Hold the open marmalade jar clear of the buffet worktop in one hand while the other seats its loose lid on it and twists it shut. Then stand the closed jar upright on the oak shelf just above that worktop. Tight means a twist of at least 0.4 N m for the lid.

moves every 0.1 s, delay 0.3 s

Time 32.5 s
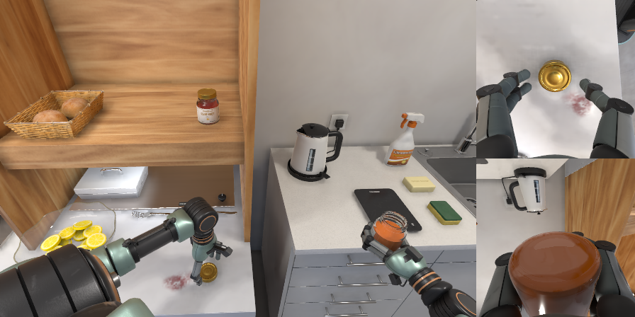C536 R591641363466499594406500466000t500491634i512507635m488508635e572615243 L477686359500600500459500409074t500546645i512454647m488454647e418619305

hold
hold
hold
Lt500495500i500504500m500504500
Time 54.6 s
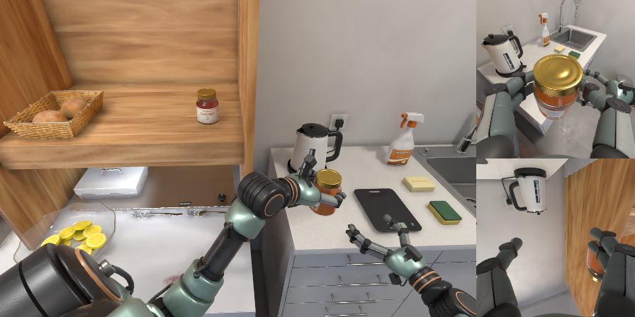C536 R590641363466500594406500466106t500438645i512560646m488561646e571615242 L554611368573540556561499421062t500543645i512466646m488462647e464636295

L464513495500481501500
L464513495500481501500
L464512496500481501500
L465509496501482500500
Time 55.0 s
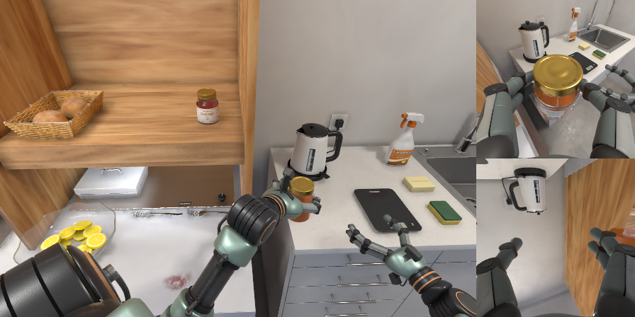C536 R590641363466500594406500466106t500438645i512560646m488561646e571615242 L538617368553542574581499442062t500543645i512466646m488462647e460640282

L465508496502481500500
L464505496502481500500
L466501497503481499500
L466497498505481499500
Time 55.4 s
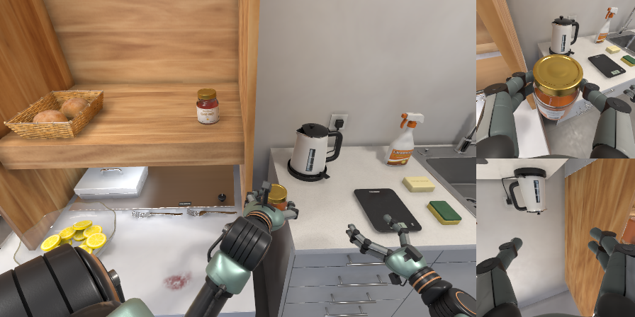C536 R590641363466500594406500466106t500438645i512560646m488561646e571615243 L522623367531541586594500466062t500543645i512466646m488462647e458640269

L467491500507482500500
L468485502508483501500
L470478504508484501500
L471470507509484501500
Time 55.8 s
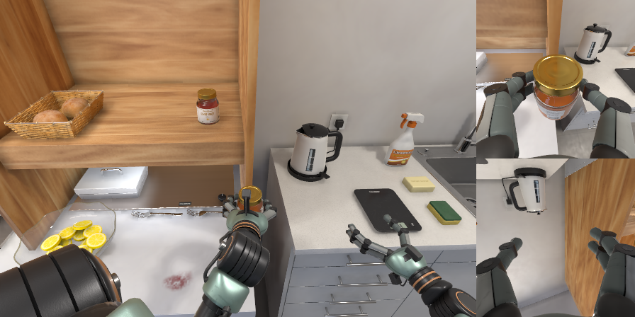C536 R590641363466500594406500466106t500438645i512560646m488561646e572615243 L506623367506536593600500494062t500543645i512466646m488462647e458640258

L474464511510485501500
L476459514509487502500
L478456516508489503500
L480454518507490502500
